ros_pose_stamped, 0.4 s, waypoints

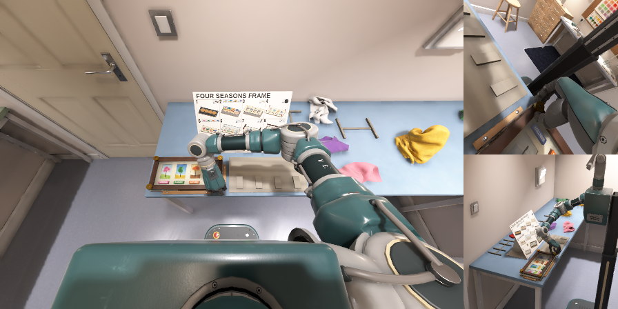R 317 53 830, 1 0 -100, -90 -43 -1, 18, tips 10 31 124, 24 62 125, 7 65 125, -9 41 64, -21 39 58. Base. Head 0 62. Camera 118 0 1495, 47 0 -88, 0 -100 0
pose: {position: {x: 0.3172, y: 0.0533, z: 0.8303}, orientation: {x: -0.847, y: 0.532, z: -0.004, w: 0.003}}
gripper: {position: 0.0178}
thumb: {thumb_x: 0.0105, thumb_y: 0.0307, thumb_z: 0.1237}
index: {index_x: 0.0241, index_y: 0.0617, index_z: 0.1254}
middle: {middle_x: 0.0067, middle_y: 0.0652, middle_z: 0.1255}
ring: {ring_x: -0.0095, ring_y: 0.0405, ring_z: 0.0639}
little: {little_x: -0.0210, little_y: 0.0393, little_z: 0.0580}
base: {forward: 0.0000, left: 0.0000, turn_left: 0.000}
head: {pan: 0.001, tilt: 1.081}

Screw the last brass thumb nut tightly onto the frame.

pose: {position: {x: 0.3159, y: 0.0511, z: 0.8305}, orientation: {x: -0.554, y: 0.833, z: -0.001, w: 0.005}}
gripper: {position: 0.0003}
thumb: {thumb_x: 0.0213, thumb_y: 0.0442, thumb_z: 0.1193}
index: {index_x: 0.0222, index_y: 0.0533, index_z: 0.1222}
middle: {middle_x: 0.0056, middle_y: 0.0575, middle_z: 0.1218}
ring: {ring_x: -0.0096, ring_y: 0.0401, ring_z: 0.0594}
little: {little_x: -0.0208, little_y: 0.0393, little_z: 0.0545}
